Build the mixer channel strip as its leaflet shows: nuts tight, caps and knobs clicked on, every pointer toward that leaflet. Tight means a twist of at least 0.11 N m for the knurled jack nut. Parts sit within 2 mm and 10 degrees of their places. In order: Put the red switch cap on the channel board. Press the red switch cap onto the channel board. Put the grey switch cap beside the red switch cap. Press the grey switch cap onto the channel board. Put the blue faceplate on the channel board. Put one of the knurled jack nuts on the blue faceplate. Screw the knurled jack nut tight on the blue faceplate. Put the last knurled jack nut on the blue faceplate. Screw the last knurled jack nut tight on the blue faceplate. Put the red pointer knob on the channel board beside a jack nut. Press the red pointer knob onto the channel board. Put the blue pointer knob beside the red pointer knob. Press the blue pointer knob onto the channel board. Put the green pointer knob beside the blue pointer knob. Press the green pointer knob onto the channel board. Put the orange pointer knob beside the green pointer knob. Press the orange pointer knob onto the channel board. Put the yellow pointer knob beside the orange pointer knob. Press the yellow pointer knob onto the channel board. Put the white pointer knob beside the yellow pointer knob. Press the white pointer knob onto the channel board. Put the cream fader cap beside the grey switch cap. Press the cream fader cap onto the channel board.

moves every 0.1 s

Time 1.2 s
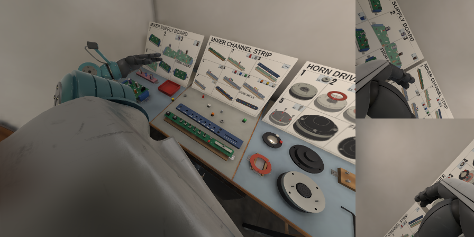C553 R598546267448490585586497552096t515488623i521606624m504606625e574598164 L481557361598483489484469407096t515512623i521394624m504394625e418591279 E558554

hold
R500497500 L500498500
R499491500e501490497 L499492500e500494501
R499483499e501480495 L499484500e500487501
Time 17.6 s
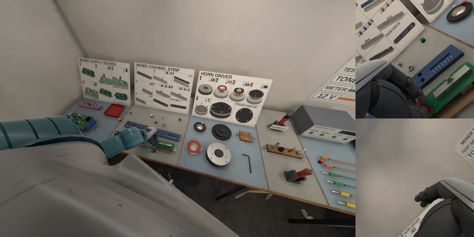C549 R622548268419490558558497581096t515488623i521606624m504606625e603590174 L470645330501600500474500403001t515463624i524449625m506446625e401592268 E535550

L501502498502500499500
L501503498
L500503499501500500500
L500504501
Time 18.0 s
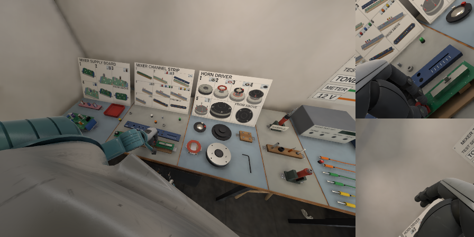C549 R622548268419490558558497581096t515488623i521606624m504606625e603590175 L471646330501600502474502403001t515463624i524449625m506446625e401592267 E535550

L500505501
L500503500
hold
hold
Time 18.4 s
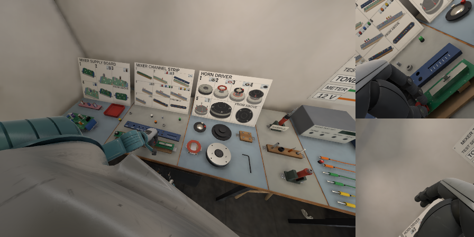C549 R622548268419490558558497581096t515488623i521606624m504606625e603590175 L470647330501600502474502403001t515463624i524449625m506446625e401593266 E535550

hold
L500501500t500497499i499502499m500502499
L500502500t500501500i500501500m500501500
L500501500i500499500m500499500
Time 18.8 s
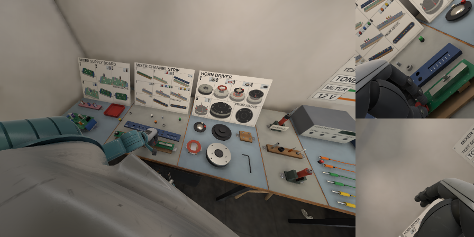C549 R622548268419490558558497581096t515488623i521606624m504606625e603590175 L470647330501600502474502403002t515465624i525448625m506446625e401593266 E535550

L500500500t500501500i500498500m500498500
L500498500t500502500i500497500m500497500
L500496500t500503500i500497500m500496500
L500491500499500501500t500507500i501488500m500491500
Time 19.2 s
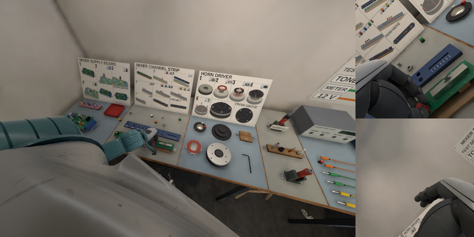C549 R622548268419490558558497581096t515488623i521606624m504606625e603590174 L470646330501600502474502403008t515467624i525445625m506442625e401593266 E535550

L500487500498500501500t500505500i500490500m500493500
L500490501t500503500
Li499498500m501499500
hold
hold
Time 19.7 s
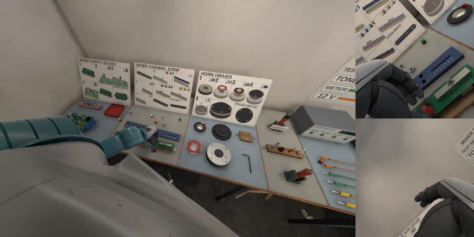C549 R622548268419490558558497581096t515488623i521606624m504606625e603590175 L470643330500600500474500403020t515471624i524436625m506436625e401592268 E535550

L500498505499500496500
L499496510498500492500
L500498512498500493500
L501501511
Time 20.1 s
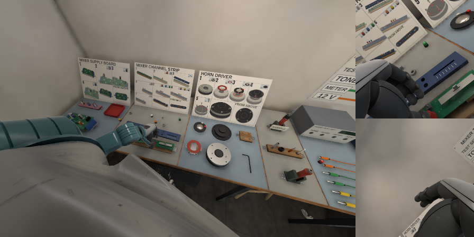C549 R622548268419490558558497581096t515488623i521606624m504606625e603590174 L471642333508600498474500403020t515471624i524436625m507436625e399590270 E535550

L502504507
L501507502
L499510500
L498512500
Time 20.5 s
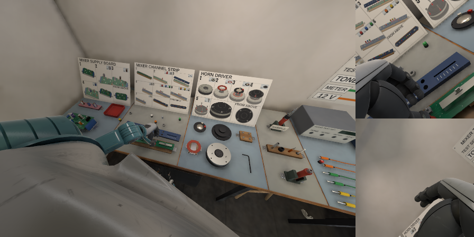C549 R622548268419490558558497581096t515488623i521606624m504606625e603590175 L471644335509600498474500403020t515471624i524436625m507436625e400591271 E535550

L498514500
L498515500
L498516500
Lt500499501
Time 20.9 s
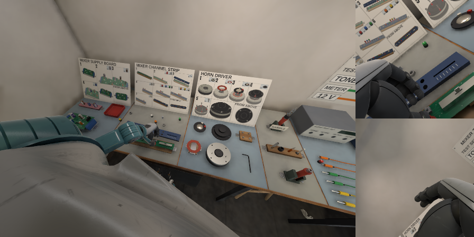C549 R622548268419490558558497581096t515488623i521606624m504606625e603590175 L471644336509600497474500404020t515472623i524436625m507436625e400591272 E535550

hold
hold
L498502500
L499491500t500499501e496496501
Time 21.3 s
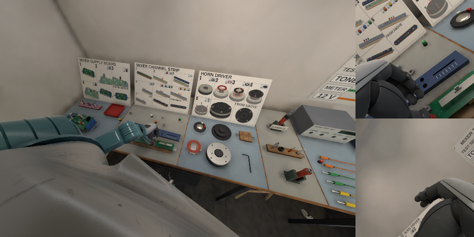C549 R622548268419490558558498581096t515488623i521606624m504606625e603590175 L471644335508600496474498403019t516470624i524436625m507436625e400591272 E535550

L501489501t499501501
L501493499
hold
hold
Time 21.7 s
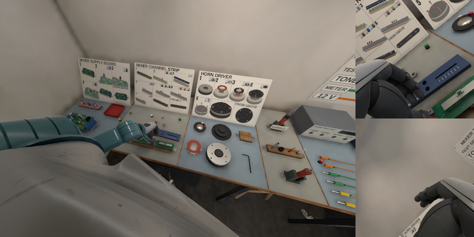C549 R622548268419490558558497581096t515488623i521606624m504606625e603590175 L471641335508600498474500403020t515471625i524436625m507436625e399590272 E535550

hold
hold
L500490507506499499500t500503499i500497500m500496500
L502481518514497498500
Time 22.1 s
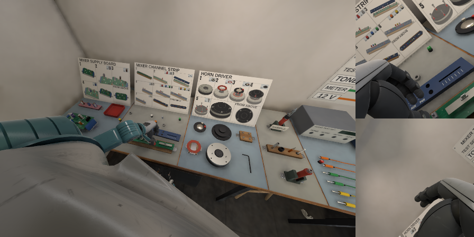C549 R622548268419490558558497581096t515488623i521606624m504606625e603590174 L471639337509599504475506403022t515472624i524434625m507434625e399590272 E535550

L504483536524494496500i500497500
L505491552529492495500
L507500562520493498500
L508508566505494501500
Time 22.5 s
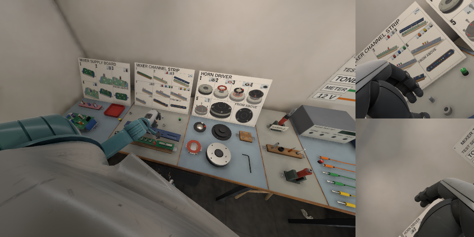C549 R622548268419490558558497581096t515488623i521606624m504606625e603590175 L474636361512593534485535408026t515474624i524432625m507432625e409599269 E535550

L508517568488494505500
L507524564476494507500
L505526549476496506500
L503526531482498504500
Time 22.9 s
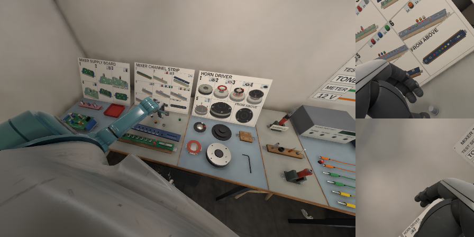C549 R622548268419490558558498581096t515488623i521606624m504606625e603590174 L476645381502600509490510401026t515474624i524432625m507432625e423600298 E535550

L501521515490499503500
L501513505496499501500
L501507501
L500503500500500500500
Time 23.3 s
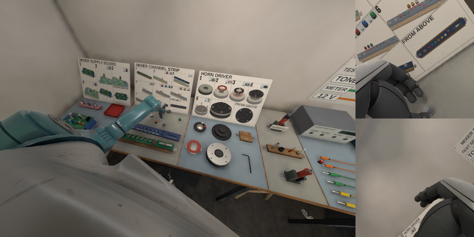C549 R622548268419490558558497581096t515488623i521606624m504606625e603590174 L477651385500600500491500400026t515474624i524432625m507432625e429599304 E535550

hold
hold
L500506498t500496500i500504500m500504500
L500511498
L501512498i500505500m500504500
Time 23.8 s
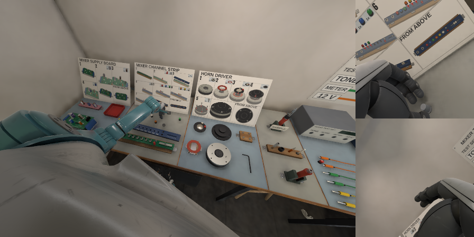C549 R622548268419490558558497581096t515488623i521606624m504606625e603590175 L477654385500600500491500400021t515471624i524435625m507435625e430600303 E535550

L500509500t500497500i500505500m500504500
L500505500i500505500m500504500
Lt500497500i500505500m500504500
Li500505500m500505500
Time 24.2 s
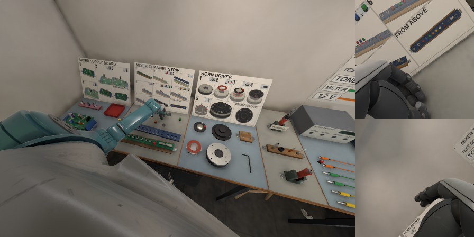C549 R622548268419490558558497581096t515488623i521606624m504606625e603590174 L477656385500600500491500400012t515468624i524441625m507439625e430600303 E535550

Lt500497500i500505500m500505500
Lt500497500i500505500m500505500
Lt500497500i500505500m500505500
L500498500t500501500i500504500m500505500
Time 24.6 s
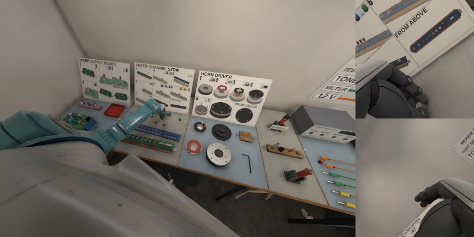C549 R622548268419490558558497581096t515488623i521606624m504606625e603590174 L477656385500600500491500400005t515466624i524446626m507445625e430600303 E535550

L499489497502499500500t500498499i499501499m500501499
L499478492506497499500t501493498i499502498m499501498e486500491
L498470477514492496500t501488496i499503498m499502497e480507470
L497467461522487493500t501490497
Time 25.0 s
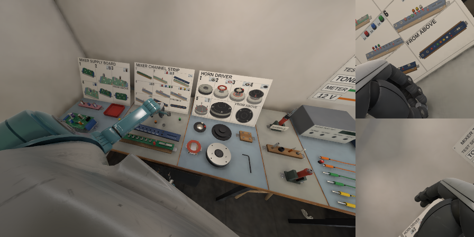C549 R622548268419490558558498581096t515488623i521606624m504606625e603590174 L477648380502599510497510401002t515464623i524447625m506445625e425601297 E535550

L496472448524482490500m500504499
L495479442520478489500t500494498i498505498m500504499
L494486440507476491500
L493492441493476493500e520509452
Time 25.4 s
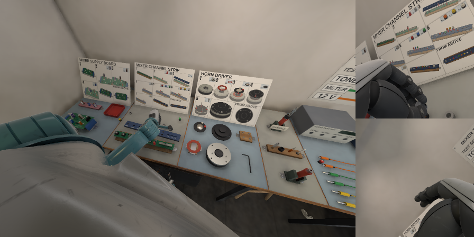C549 R622548268419490558558497581096t515488623i521606624m504606625e603590175 L474638359509593536528532410001t515463623i524447625m506446625e426609266 E535550

L495502447480478497500e518506483
L496509455473480501500e518506506
L499513467476485503500e514505515
L500515478483491504500e511504511
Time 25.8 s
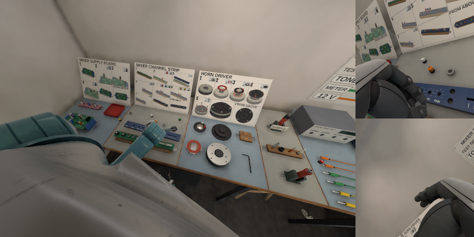C549 R622548268419490558558497581096t515488623i521606624m504606625e603590174 L472640338503600509554506416001t515463623i524448625m506446625e432611264 E535550

L500514488490495503500e508502505
L500510495495498501500e505501501
L500505499
hold
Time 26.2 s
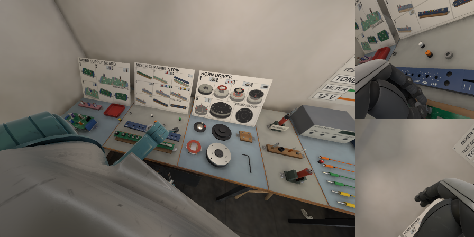C549 R622548268419490558558497581096t515488623i521606624m504606625e603590174 L472645335500600499557499418001t515463623i524448625m506446625e434611265 E535550

hold
hold
L501501499503500502500
L501503499506500504500
L501504499505500503500
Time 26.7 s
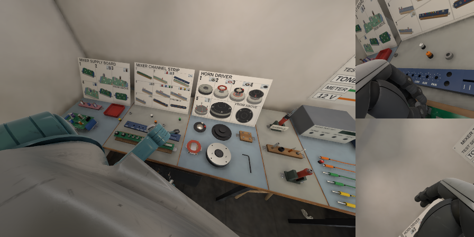C549 R622548268419490558558497581096t515488623i521606624m504606625e603590174 L472645335498600502557503418001t515463623i524448625m506446625e434611264 E535550

L500503500
L500504500
L500505500
hold
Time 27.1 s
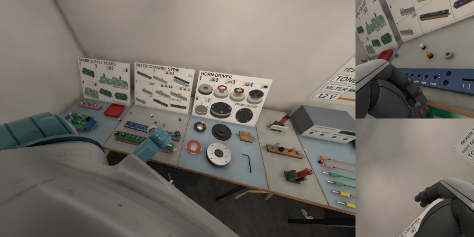C549 R622548268419490558558497581096t515488623i521606624m504606625e603590174 L472647335496600505557506418001t515463623i524448625m506446625e434611263 E535550

L500501500
hold
hold
Lt500497499i500502499m500502499
L500501500t500499500i500500501m500501500
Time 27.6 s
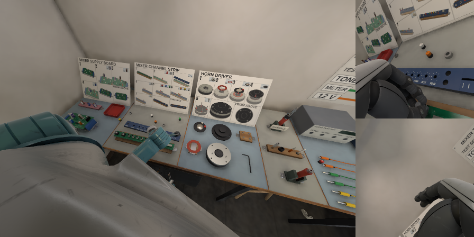C549 R622548268419490558558497581096t515488623i521606624m504606625e603590174 L472647335496600505557506418001t515463623i524448625m506446625e434611263 E535550

Lt500501500i500499500m500499500
Lt500502500i500498500m500498500
Lt500502500i500498499m500497500
Lt500503500i500497500m500497500
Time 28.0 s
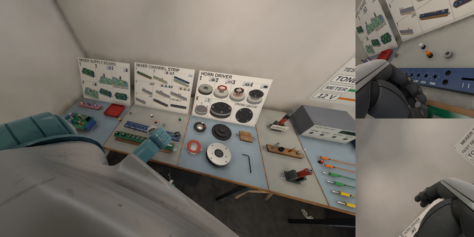C549 R622548268419490558558497581096t515488623i521606624m504606625e603590174 L472647335496600505557506418005t515465623i524446625m506444625e434611263 E535550

Lt500506500i501490500m500491500
Lt500505501i500490500
Lt500503501
Li499497501
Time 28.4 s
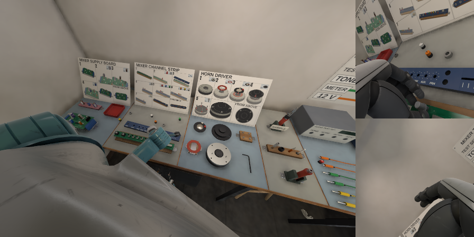C549 R622548268419490558558497581096t515488623i521606624m504606625e603590174 L472647335496600505557506418020t515471624i524436625m506435625e434611263 E535550

hold
L500499500
L500498500m500501500
L500497500
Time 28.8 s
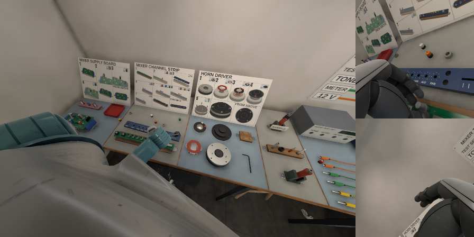C549 R622548268419490558558497581096t515488623i521606624m504606625e603590174 L472647335496600505557506418020t515471624i524435626m506435625e434611263 E535550

L500493500499500499500
L500488501496500497500
L500489501495500497500
L500494500
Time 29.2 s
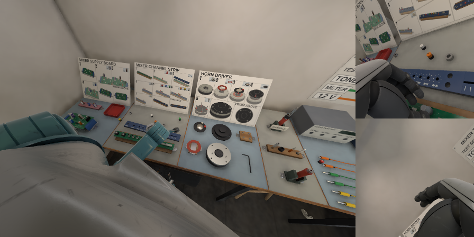C549 R622548268419490558558497581096t515488623i521606624m504606625e603590174 L472643335500600501557501418020t515471624i524435626m506436625e435611264 E535550

hold
L500500500
hold
L498499502501500498500
L493496505504500494500
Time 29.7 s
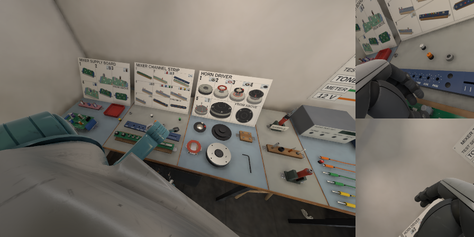C549 R622548268419490558558497581096t515488623i521606624m504606625e603590174 L472643335501600501557500418020t515471624i524435626m506436625e434611264 E535550

L491496507505500493500
L491499509
L493503508
L497506504
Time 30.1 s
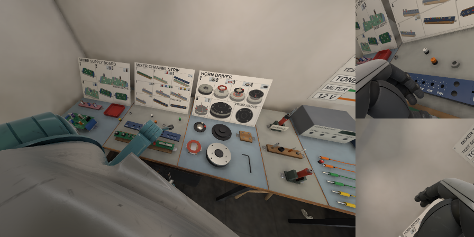C549 R622548268419490558558497581096t515488623i521606624m504606625e603590174 L469642339507600505557500418020t515471624i524435626m506436625e431610263 E535550

L499509501
L499512499
L499513499e496499499
L498515499
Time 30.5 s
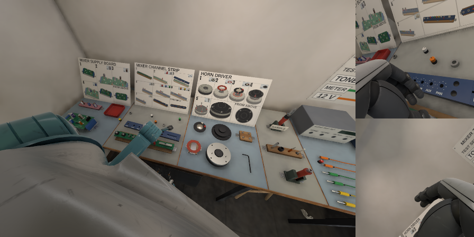C549 R622548268419490558558497581096t515488623i521606624m504606625e603590175 L468644340508600506557501418018t515469623i524435626m506436625e430610263 E535550

L498516500t501503501
hold
Lt501503502
hold
Lt501504502
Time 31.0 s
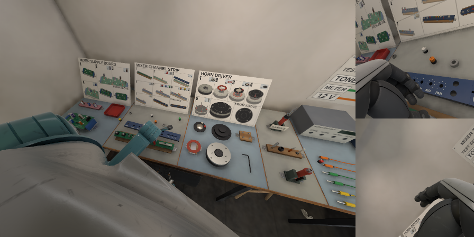C549 R622548268419490558558497581096t515488623i521606624m504606625e603590175 L468644340508599506557500418018t515469623i524435626m506436625e429610264 E535550

L499509499t501504502
L500496499
L501490500t500505502
L501491500t500502501
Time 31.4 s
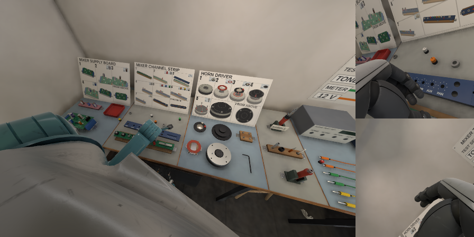C549 R622548268419490558558498581096t515488623i521606624m504606625e603590174 L468642339507600504557500418022t515473625i524435626m506436625e430610263 E535550

Lt500498499
hold
hold
L500505500
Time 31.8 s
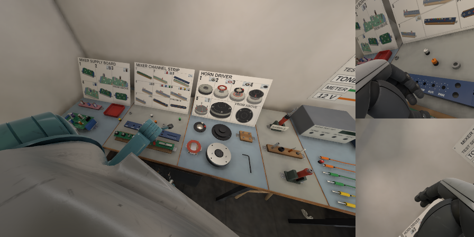C549 R622548268419490558558497581096t515488623i521606624m504606625e603590174 L469641339507600505557500418020t516471624i524435626m506436625e430610263 E535550

L500510499
L500513499
L499514500
L498515499501500498500
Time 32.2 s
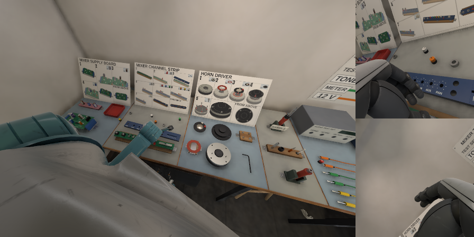C549 R622548268419490558558497581096t515488623i521606624m504606625e603590175 L469644339507600506557501418020t515470624i524435626m506436625e430610263 E535550

L498516498501500497500
L497515501499500500500
L497514503497500504500
L498514503497499506500t500502502
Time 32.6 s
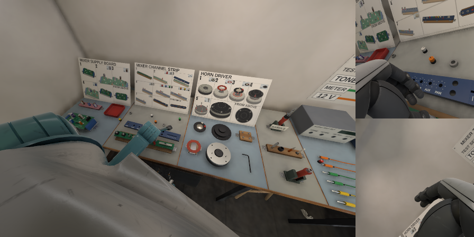C549 R622548268419490558558497581096t515488623i521606624m504606625e603590175 L468644340509599505557499418020t515471623i524435626m506436625e430610263 E535550

L499515501497499506500
L499516499499500503500
L498517499501500500500
L497517499501500499500
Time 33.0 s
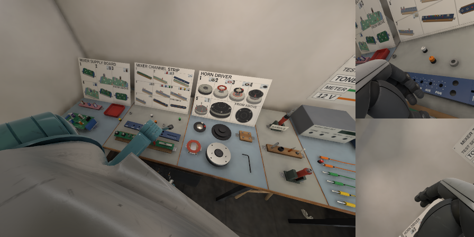C549 R622548268419490558558497581096t515488623i521606624m504606625e603590175 L468644340507600504557499418020t515471624i524435626m506436625e431610264 E535550

hold
Lt501501501
hold
L498515499
L499503499t502501501e498499500
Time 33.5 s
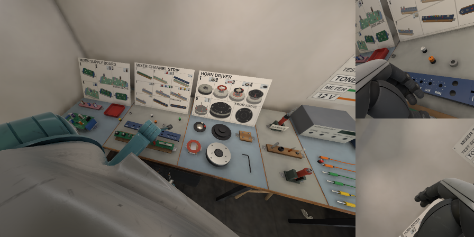C549 R622548268419490558558497581096t515488623i521606624m504606625e603590175 L468644340509599504557498418020t515471624i524435626m506436625e430610264 E535550

L500492499e499499503
L500489501e500500503
Lt499500500e500500501
Lt499499499
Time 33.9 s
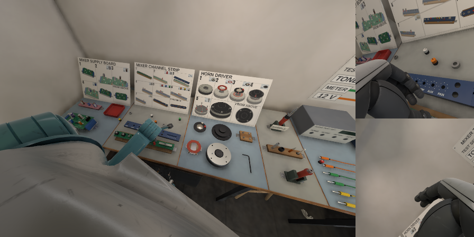C549 R622548268419490558558497581096t515488623i521606624m504606625e603590175 L468641339507600504557499418021t516472625i524435626m506436625e430610264 E535550

hold
L500500500
hold
L500494501501502501500t500506500i500495499m500494500
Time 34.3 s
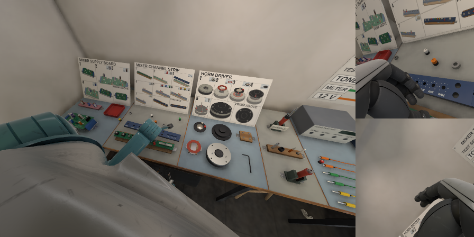C549 R622548268419490558558497581096t515488623i521606624m504606625e603590174 L468641339507600505557500418020t515471624i524435626m506436625e430610264 E535550

L498485505503507501500t500511500i500490499m500489500
L495482512505516502500t500516500i500485500m500484500
L492487519506527503500t500516500i500485500m500485500
L491496523505534505500e450474516
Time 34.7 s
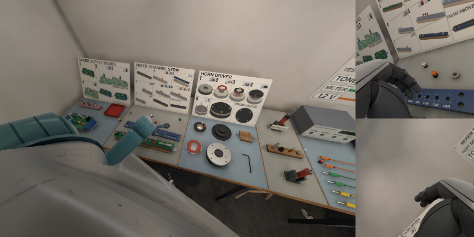C549 R622548268419490558558497581096t515488623i521606624m504606625e603590175 L467635344506599509537507407050t515486624i524420625m506420625e421606267 E535550

L490506525502536506500i500495500e450468523
L491517526498535506500t500502500e456466529
L492527525494534505500
L492530521493528503500
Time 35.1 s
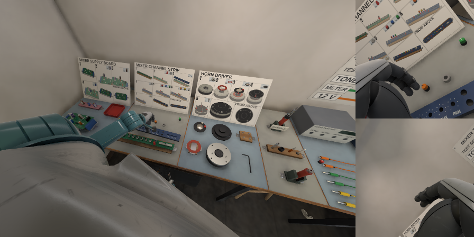C549 R622548268419490558558497581096t515488623i521606624m504606625e603590174 L463641354501600505485505401061t515492624i524415625m506416625e403593279 E535550

L494528514495517502500
L497522507497508501500
L499515502
L499508500
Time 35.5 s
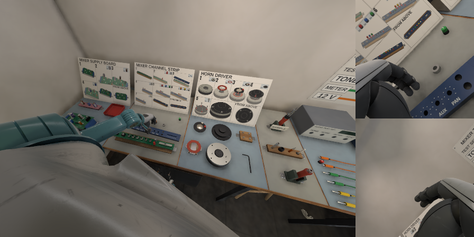C549 R622548268419490558558497581096t515488623i521606624m504606625e603590174 L461651358499600500469500405061t515492624i524415625m506416625e401589286 E535550

hold
L500501500
hold
hold
L500506499t500495500i500505500m500505500
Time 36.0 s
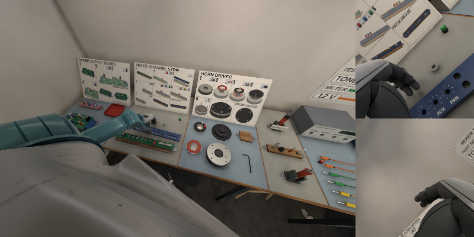C549 R622548268419490558558497581096t515488623i521606624m504606625e603590174 L461651358500600500469500405061t515492624i524415625m506416625e402589285 E535550

L501512499
L501512499t500495500i500505500
L500509499t500496500i500505500m500505500
L500505500t500496500i500505500
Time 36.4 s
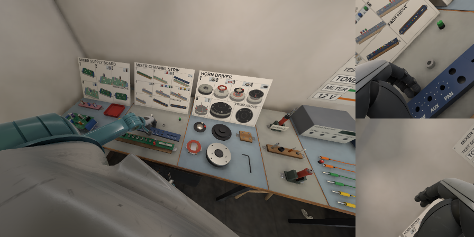C549 R622548268419490558558497581096t515488623i521606624m504606625e603590174 L461656357500600500469500405050t515486624i524421625m506421625e403591284 E535550

Lt500496500i500505500m500504500
Lt500496500i500505500m500504500
Lt499500500i500501500m500504500
Lt500499500m501500500
Lt501491498i500504499m500502499
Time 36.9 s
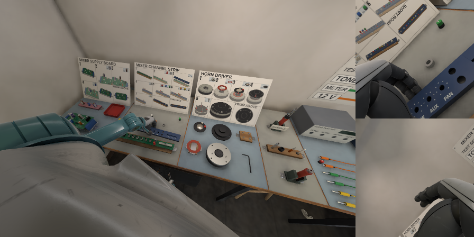C549 R622548268419490558558497581096t515488623i521606624m504606625e603590174 L462656357500600500469500405044t515485625i524425626m506426625e403591284 E535550

L500498499t501483497i499508498m500505498
L499486498t501479496i499510498m500508498
L497471496501500500500t501481496m500509498
L492457485503499500500t502481496i499511498m499510498
